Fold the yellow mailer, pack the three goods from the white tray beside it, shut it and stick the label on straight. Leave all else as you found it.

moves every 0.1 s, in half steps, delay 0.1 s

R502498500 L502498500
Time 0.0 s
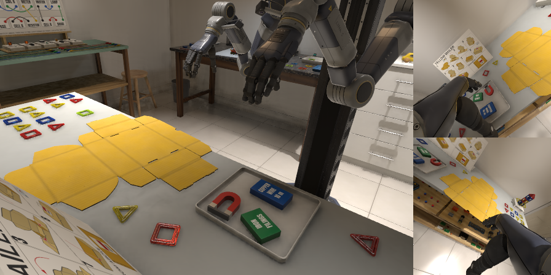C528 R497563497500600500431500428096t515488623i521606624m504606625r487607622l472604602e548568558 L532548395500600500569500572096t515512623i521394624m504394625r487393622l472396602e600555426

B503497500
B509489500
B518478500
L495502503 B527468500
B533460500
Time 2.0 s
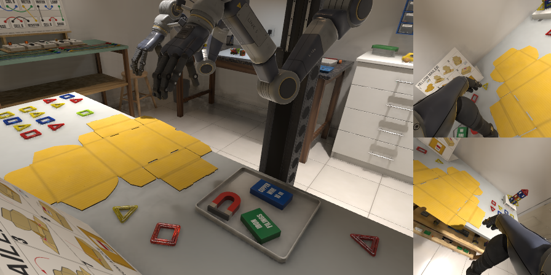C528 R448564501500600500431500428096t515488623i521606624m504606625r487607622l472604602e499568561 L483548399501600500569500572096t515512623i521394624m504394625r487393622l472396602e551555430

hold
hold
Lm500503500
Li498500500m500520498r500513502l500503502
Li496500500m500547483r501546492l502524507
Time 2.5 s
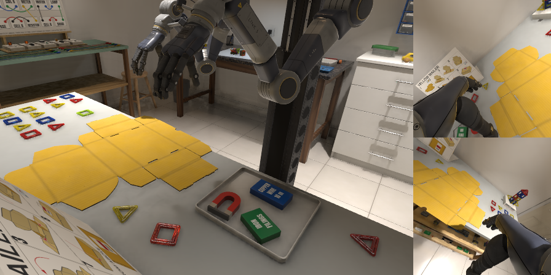C528 R448564501500600500431500428096t515488623i521606624m504606625r487607622l472604602e499568561 L483548399500600500569500572096t515512623i521394624m504396625r487393622l472396602e551555430

Li495500500m502556459r502561468l506556494
Lm502540454r502550450l507561465
Li498500500m502516467r501521456l504539454
Lr501505475l502510464
Lm500501496l500500488
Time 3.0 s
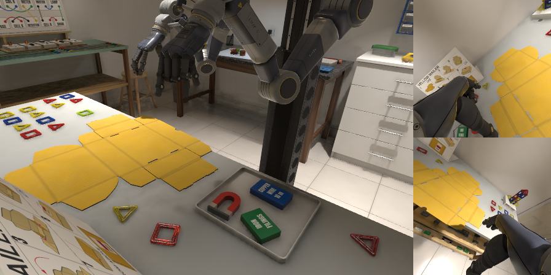C528 R448563501500600500431500428096t515488623i521606624m504606625r487607622l472604602e499568561 L483548399500600500569500572071t515512623i516396624m506456577r489459573l478462569e551555430

Lm500500498r501500496l501500498
Rm500497500 Lm500500499r500500498l501500498
Ri498500500m500480498r500487501l500497502 Ll500499497
Ri496500500m501453483r500460494l502476507 Ll500499497
Ri495500500m502444459r502439468l506444494
Rm502460454r503448451l507439465
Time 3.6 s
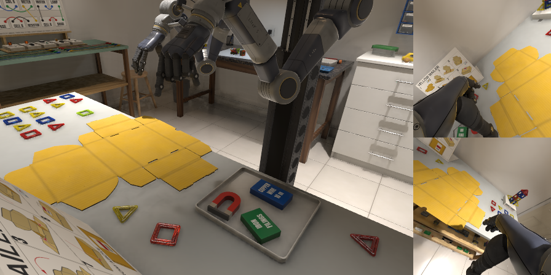C528 R448563501500600500431500428092t515488623i519606624m504583622r487590622l472598606e499568561 L483548399500600500569500572072t515512623i516395624m506456574r490460566l479461560e551555430

Ri498500500m501484467r502475452l504461454
Rm501497486r501495473l502490464
Rl500500488
R502498500t500501500i500498500l501501494 Lt500498500i500501500
R487504480500490502500t500510501i500490501 L493508506500510500500t500490501i500509501
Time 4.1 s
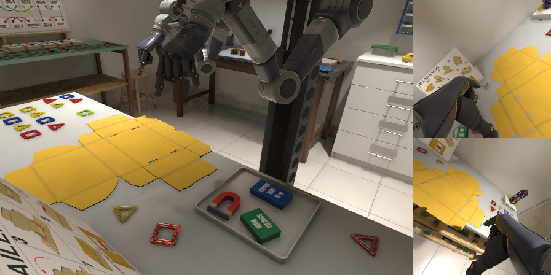C528 R448563501500600500431500428072t515488623i516605624m506544575r490540567l478539562e499568561 L483548399500600500569500572072t515512623i516395624m506456574r490460566l479461560e551555430

R469512454499476506500t500513501i500488501 L480520513500524500500t500487501i500511501
R459516437498468509500t500514499i499485494 L473528516500532502500t500486499i499515496
R456516434498466511500t500512493i500486488 L473530516500532502500t500488493i500514490
R454516434498466511500t500513486i500487483 L473530516500532502500t500487485i500515483
R457514436498466511500t501511484i500496492e448474489 L473528516500532502500t500489484i500506490
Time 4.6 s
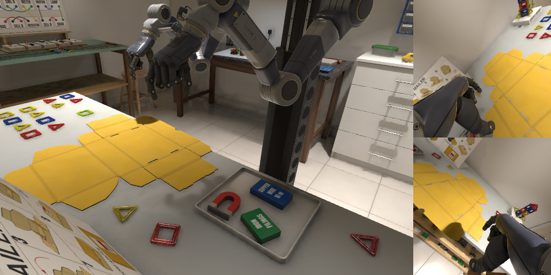C528 R439567489495600499448497414045t515505622i515585619m506544575r490540566l479539559e490564560 L477554402500600500583500556045t515495622i515413621m506456574r490460566l479461560e552556431

R457514436498466511500t500505491i500497494 L473528516500532502500t500496491i500503492
R455516436498466511500i500499500m500500499 L473528516498534502500t500498497i500500501
R455516436498466511500t499504500i501495498m500500498r500500498l500500499 L475528516498534502500t500496500i500505500m500500498r500500498l500500499
R457516436498466511500t500501500i500499500m500500499r500500499l500500501 L475528516500532502500t500499500i500501500m501500500r500500499l501500500
R457516436498466511500t500504499i500497499m500500499l500500499 L473528516500532502500t500496499i501504497m500500499r500500499l500500499
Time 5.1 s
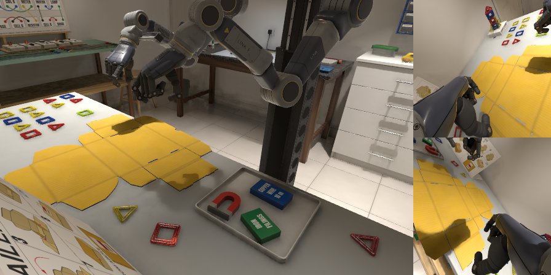C528 R426572471487599496479494402031t516515609i516578609m506544574r490540566l479539559e476557554 L469562407500600500596501526030t516485608i515422610m506456574r490460566l479461560e553557431

R455514436498466511500t501499498i500502499 L473528516500532502500t501493499i501506497m500500497r500500497l501500497
R455514436498466511500m500500501r500500501l501500500 L473528516500532502500t501492498i501508497
R455516436498466509500l500500501e456458442 L473528516500532502500t500503499i499496500m500500502r500500502l500500501
R455518438498466509500 L473528516500532502500m500500503r500500502l500500502
R458518440498466511500 L473528516500532502500i499493501r500500502
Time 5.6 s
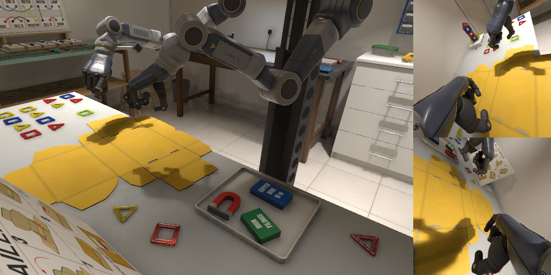C528 R412577452482598490513493401030t516516607i516578608m506544574r490540566l479539559e463547540 L460571411499600500600501495020t516477607i517429606m506456571r490460563l479461557e551555430

R466530450498472511500 L475528516500532502500r500499501l500500501
R476550464497480507500 L479530515500532502500
R487570480 L481536515500530502500
R498586492498498502500 L480544513500524502500
R504566501 L486566509500514500500
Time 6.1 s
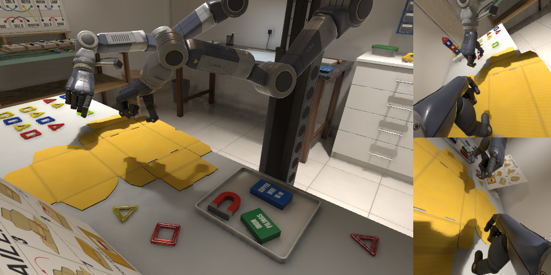C528 R403589440479597485535493407030t516516607i516578608m506544574r490540566l478539560e459541523 L452580416499600501594502465029t516484607i516422607m506456574r490460566l478461559e547549429

R503526503500500502500 L495586505498506500500
L500582502
L504562501
L504544501
L502534502
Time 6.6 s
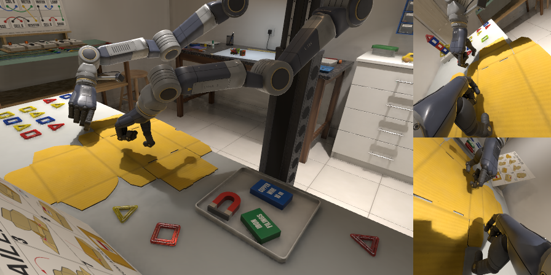C528 R403598440478596485535493407030t516516607i516578608m506544574r490540566l478539560e461544521 L450600417499600500591501458029t516484607i516422607m506456574r490459566l478461560e545548430

L502520500
hold
R504498499
hold
hold
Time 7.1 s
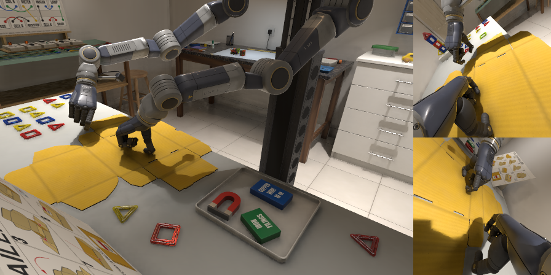C528 R403598440478596485535493407030t516516607i516578608m506544574r490540566l478539560e461544521 L450604417498600500591502459029t516484607i516422607m506456574r490459566l478461560e545548431

hold
hold
R504496499
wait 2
R502512498 L506510501
R503526493 L506516501
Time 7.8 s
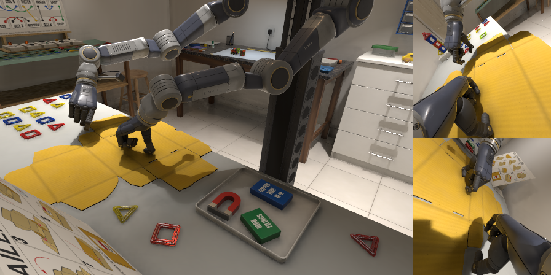C528 R404598440478596485535493407030t516516607i516578608m506544574r490540566l478539560e461544521 L450604417498600500591501459029t516484607i516422607m506456574r490459566l478461560e545548431

R504528491 L506524501502500500500
R506524488 L504528501t499501501
R509514486 L504530501
R511504485
R508492490509500502500 L507530503
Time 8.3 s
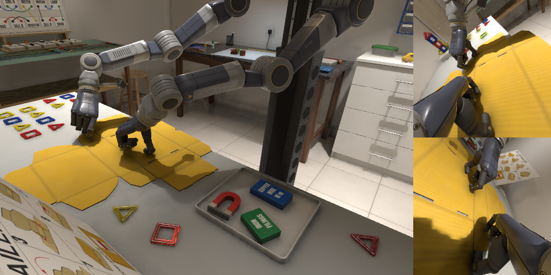C528 R405603438478596484535493407030t516516607i516578608m506544574r490540566l478539560e462544516 L449604417498600500591502459029t517483607i516422607m506456574r490459566l478461560e544546430

R505482493515500505500e489484505
R505474493518500508500 Lt497502501
R505476493520500508500
R508478490520500506500
R510478488520500506500 Lt497501501
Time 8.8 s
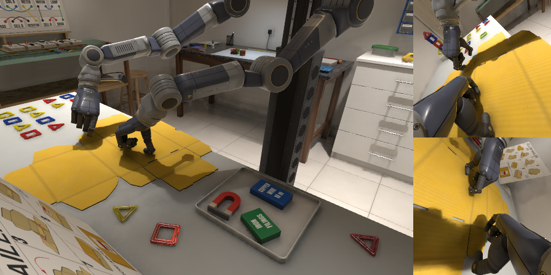C528 R407599436473596498535508407030t516516607i516578608m506544574r490540566l478539560e459541516 L449604417499600500591501459030t517484607i516422607m506456574r490459566l478461560e544546430

R511480487520500508500 Lt496501500
R513484487518500508500
R508492492511500504500
R501498496 Lt496501501
hold
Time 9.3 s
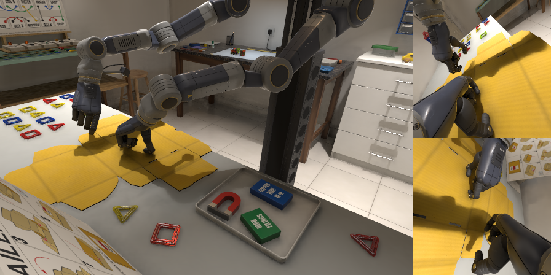C528 R410594434467594513534525409030t516516607i516578608m506544574r490540566l478539560e458536512 L449604417499600500591501459030t516484607i516422607m506456574r490459566l478461560e544547430

hold
hold
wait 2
R498504498 Lt496500501
R498506498
hold
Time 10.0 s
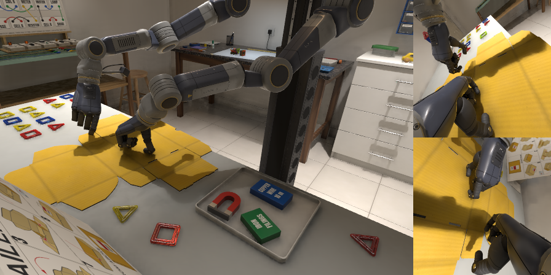C528 R409594434467594513534525409030t516516607i516578608m506544574r490540566l478539560e458535511 L449604417499600500591501459030t516484607i516422607m506456574r490459566l478461560e544547430

hold
R488502509487500495500
R476502520473500490500
R473504527466500487500 Lt496501501
R476506522469500489500
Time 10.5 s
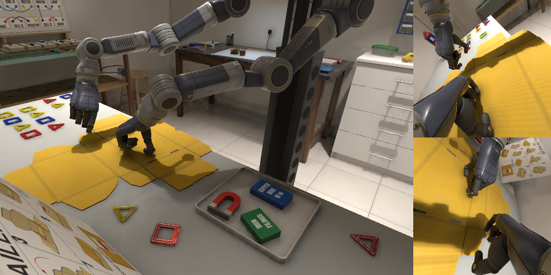C528 R407594436472596500535510407030t516516607i516578608m506544574r490540566l478539560e458538515 L450604417499600500591501459029t516484607i516422607m506456574r490459566l478461560e544547430

R481524517477500491500
R486542511484500493500
R496544501
R505536493
R511520485
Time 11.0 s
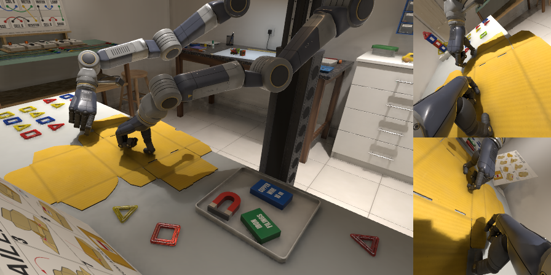C528 R404602439478596484535493407030t516516607i516578608m506544574r490540566l478539560e461543517 L449604417499600500591501459030t516484607i516422607m506456574r490459566l478461560e544547430

R515506484
R511492487507500503500
R510482488515500505500t501502499 Lt496501501
R509476486520500506500
R513476485520500508500t502503498e487478497
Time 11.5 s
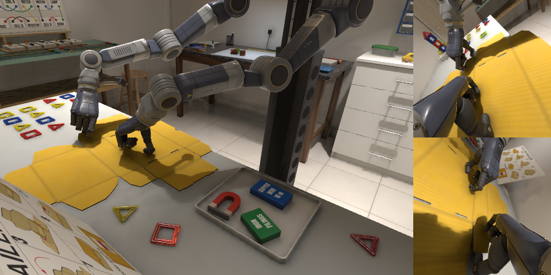C528 R405601437475597492535501406032t515514608i516578608m506544574r490540566l478539560e461543516 L449604417499600500591501459030t516485607i516422607m506456574r490459566l478461560e544547430

R514476482520500508500t502504498 Lt496500500
R516478482520500506500
R520482479520500506500
R519486477520502506500t503504498
R514494482513502503500
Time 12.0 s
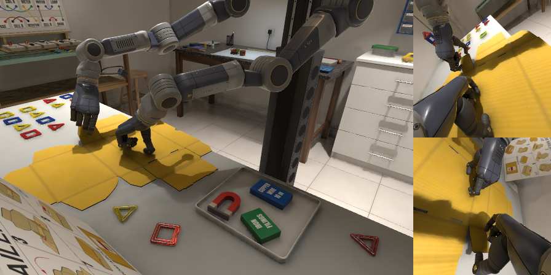C528 R408595435468594510535521409031t514515608i516578608m506544574r490540566l478539560e458537513 L449604417499600499591501459030t515485607i516422607m506456574r490459566l478461560e544547430

Rt503504498 Lt496499500
Rt503504498
Lt497499501
Rt503503498 Lt497500501
hold
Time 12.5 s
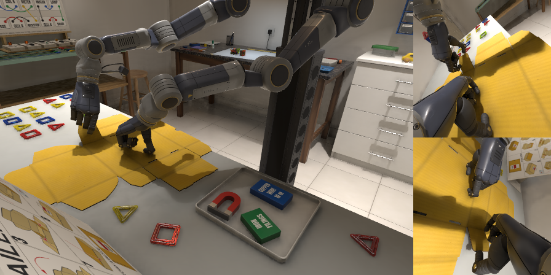C528 R408594434467593514534525409030t515516607i516578608m506544574r490540566l478539560e458535511 L450604417499600499591501459029t515484607i516422607m506456574r490459566l478461560e544547430

R506510492498500498500t503503498
R498512500487500495500 Lt497500501
R488516509477500489500
R483518514473500488500t503501499
R481518515471500490500 Lt497501501
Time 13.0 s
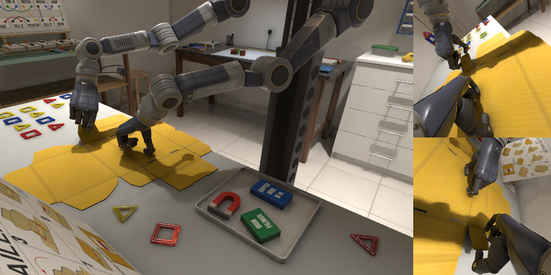C528 R407595436472596503535513407028t517519606i516578608m506544574r490540566l478539560e458537514 L450604417499600500591501459029t516483607i516422607m506456574r490459566l478461560e544547430

R485520514471500490500 Lt497501501
R488524511471502490500t500499500
R492528508471502490500t498498501
R495528503475500489500t498497501
R503520495484500493500t498498501
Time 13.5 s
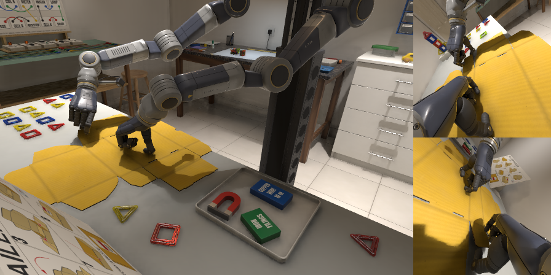C528 R404601438481595476535484408029t518518606i516578608m506544574r490540566l478539560e461544518 L450604417499600500591501459029t516484607i516422607m506456574r490459566l478461560e544547430

R511508487
R518498482 Lt496501501
R523488476500500498500
R523476474496500499500
R523466476496500499500
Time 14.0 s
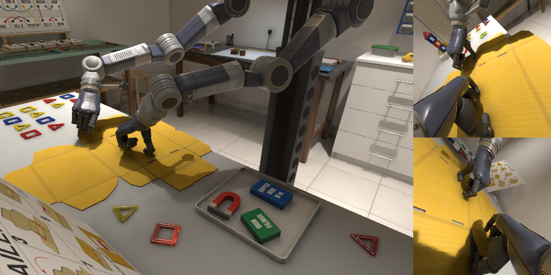C528 R408600434483594471534478409030t516516607i516578608m506544574r490540566l478539560e463547518 L449604417499600500591501459029t516484607i516422607m506456574r490459566l478461560e544547430

R525462476495500497500e499502515 Lt496501501
R527464473
R530474469498500498500
R533484464t500500499
R536496461
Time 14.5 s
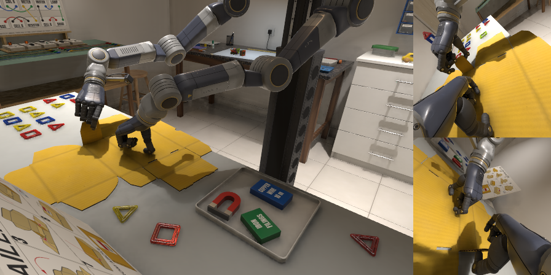C528 R416592426484593468534474409030t516516607i516578608m506544574r490540566l478539560e464549520 L449604417499600500591501459030t516484607i516422607m506456574r490459566l478461560e544546430

R537508463
R535520465
R530530469
R525536474
R518536480
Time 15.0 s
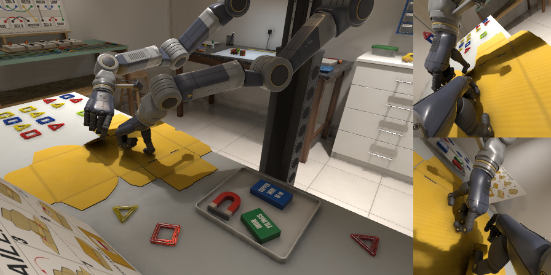C528 R426596417485593468534474409030t516516607i516578608m506544574r490540566l478539560e467551517 L449604417499600500591501459030t516484607i516422607m506456574r490459566l478461560e543546430

R510524490
R500506500
R483472514
R467446528e477482524
R457440538e473476527
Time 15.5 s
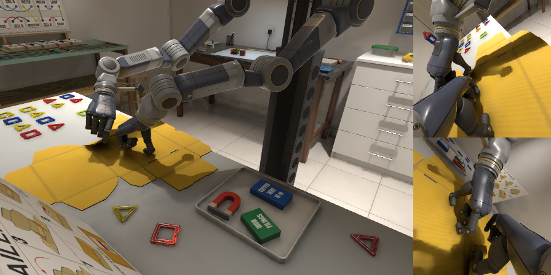C528 R425595417484593468534474409030t516516607i516578608m506544574r490540566l478539560e468552516 L449604417499600500591501459030t516484607i516422607m506456574r490459566l478461560e543546430

R457444545
R476450546502504498500
R501458551503512493500
R534476558504522489500
R558492565505528485500
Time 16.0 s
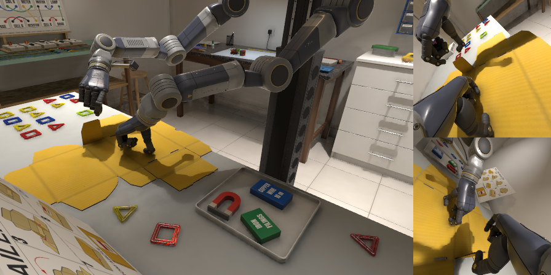C528 R420581431485594470527474407030t516516607i516578608m506544574r490540566l478539560e464550526 L449604417499600500591501459030t516484607i516422607m506456574r490459566l478461560e544546430

R572502564504524483500e553548570
R577512559500516482500e561546560 Lt497501501
R580522556498508480500
R584528553495500479500
R583530551493498479500
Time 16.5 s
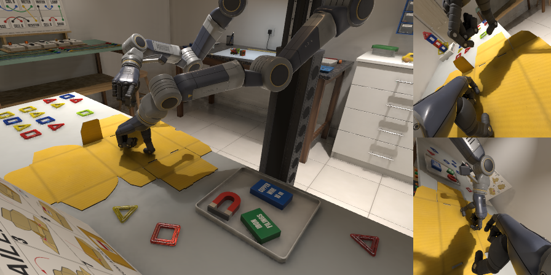C528 R442583448496596471507472404030t516516607i516578608m506544574r490540566l478539560e481564544 L449604417499600500591501459030t516484607i516422607m506456574r490459566l478461560e543546430

R583532549493498479500
R580536547494500481500
R573542543496498480500
R549554528497498486500e588522470
R523568513
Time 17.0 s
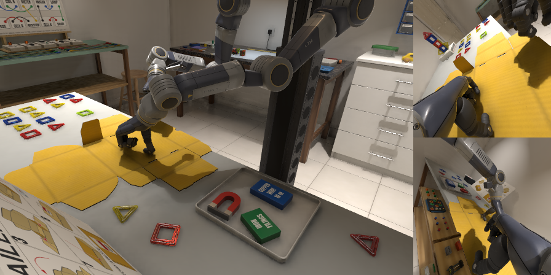C528 R464592461513593464501464407030t516516607i516578608m506544574r490540566l478539560e512577544 L449604417498600500591501459030t516484607i516422607m506456574r490459566l478461560e543546430

R504570499502498498500
R491560488
R479532478506498499500
R471500472510500500500
R473472473515504501500
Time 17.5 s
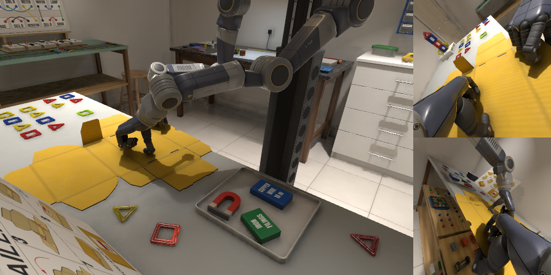C528 R463605459515593467501467406030t516516607i516578608m506544574r490540566l478539560e515578542 L449604417498600500591501459030t516484607i516422607m506456574r490459566l478461560e544546430

R478456476517512502500
R478452476512522508500
R476452475504528509500
R472458474500532510500t499502499 Lt500502502
R467468471499536513500 Lt500503502
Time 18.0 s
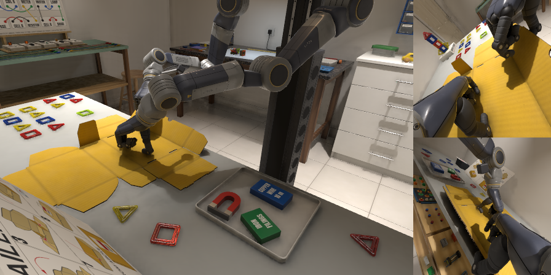C528 R455595454505597475486476404032t516515607i516578608m506544574r490540566l478539560e503575545 L449604417498600499591501459029t514483607i516422607m506456574r490459566l478461560e543546430

R462480466501534512500t499503499e484496491
R458490460502530510500
R454502461501528506500 Lt501504502
R454516461501526504500
R460530466500524502500
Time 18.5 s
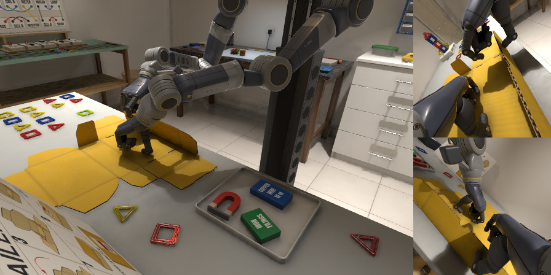C528 R443591444490597476460474412030t517516607i516578608m506544574r490540566l478539560e498573542 L449604417498600499591502459028t513482607i516422607m506456574r490459566l478461560e543546430

R468534474500518502500 Lt502505502
R480524486500510502500
R495512497500502502500 Lt503506502
R510494510500492500500t498500500
R525474521500482500500t497500500 Lt504507502
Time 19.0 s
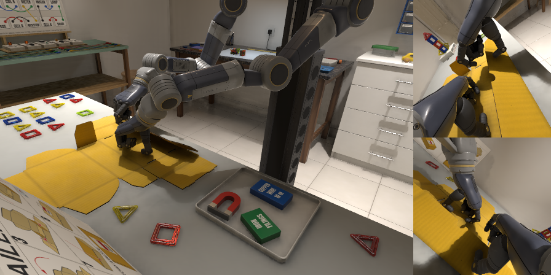C528 R439595440487597478452474416029t517517606i516578608m506544574r490540566l478539560e494572538 L449604417498600499591502459028t512482607i516422607m506456574r490459566l478461560e543546430

R538462530498478500500 Lt504507502
R543460535498478498500e516502525 Lt504507502
R540456534499480496500
R535454529499484496500t500499500
R522470518500490498500t501499500
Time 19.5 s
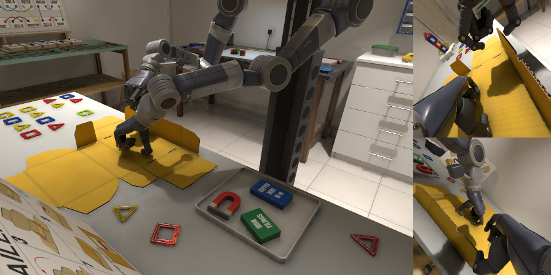C528 R448584449493596475468474409029t514517607i516578608m506544574r490540566l478539560e498573543 L448604416498600499591502459029t513483607i516422607m506456574r490459566l478461560e543546430

Lt505507502
Rt501500500
Rt501500500
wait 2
R504498499
hold
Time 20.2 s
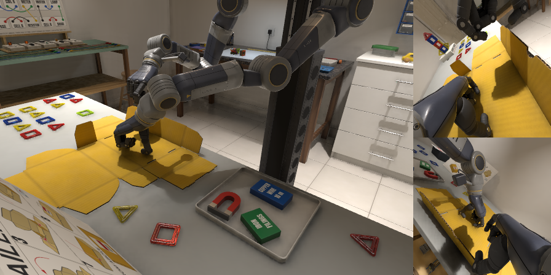C528 R450581450494596474470474408030t516516607i516578608m506544574r490540566l478539560e498573544 L448604416498600499591502459029t514483607i516422607m506456574r490459566l478461560e543546430

Lt505507501
hold
Lt506508501
hold
R492502518496490501500 L517532504503500497500
R475504551486472503500 L517532504503500495500
R459506573478460503500 L518532506501500494500t506508501
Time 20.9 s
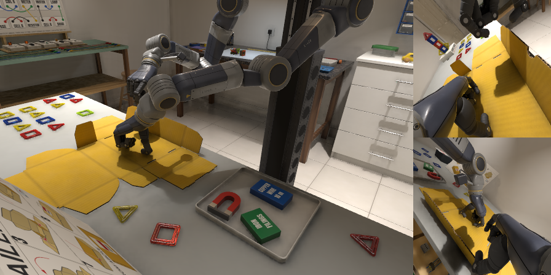C528 R449582453495596472476471407030t516516607i516578608m506544574r490540566l478539560e499573545 L448604416498600499591501459029t514483607i516422607m506456574r490459566l478461560e543546430

R454506578474456504500 L516532507501500494500
R459514563477464505500
R465528535484474504500 L517532504503500495500
R468538503492482502500 Lt507507500
R470538478498486498500
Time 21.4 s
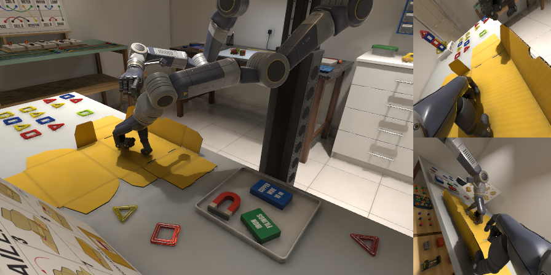C528 R438586468504588453507453412030t516516607i516578608m506544574r490540566l478539560e496570552 L448604416501600498591498459030t514484608i516422607m506456574r490459566l478461560e541543430

R475522461501480496500
R477498454503472495500
R485482450503466495500 Li500500501
R499480451501464494500
R513482450501464494500 Lt508506500
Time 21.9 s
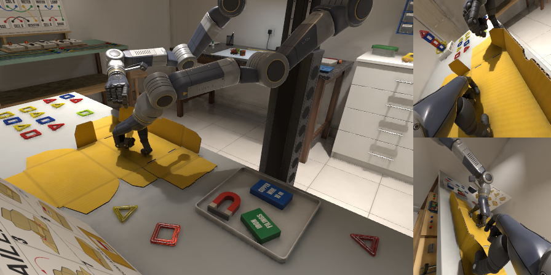C528 R432588457520588457527453416030t516516607i516578608m506544574r490540566l478539560e476560545 L448604416501600498591498459030t514485608i516423607m506456574r490459566l478461560e541543430

R524486452503464495500
R537492455505470495500e463464447 Lt507505499
R548500458505478493500 Lt507505499
R555510469505486493500 Li499499501
R560516482505492493500
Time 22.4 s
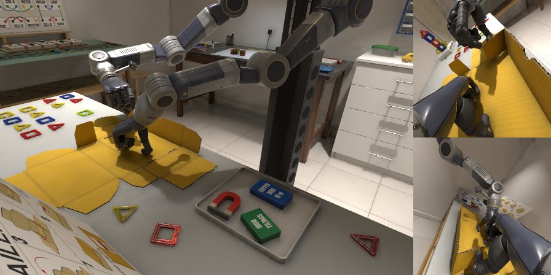C528 R442586445536587468547453425030t516516607i516578608m506544574r490540566l478539560e464550530 L448604416501600498591498459031t516485607i516422607m506456574r490459566l478461560e542544430

R559520497505496493500 Lt506504500
R553522507505498493500
R539518508503498495500
R517508504 Li499500502
R487492499497502505500
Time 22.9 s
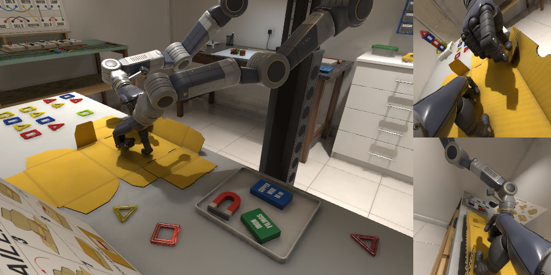C528 R455591445542586472547453425030t516516607i516578608m506544574r490540566l478539560e470557531 L448604416501600498591499459030t515485607i516422607m506456574r490459566l478461560e542544430

R453476492494506510500 Lt506503500
R434464500491512514500e477474505 Lt506503499
R436456518491518516500
R447454537493518516500
R456456549495516515500 Lt505503499
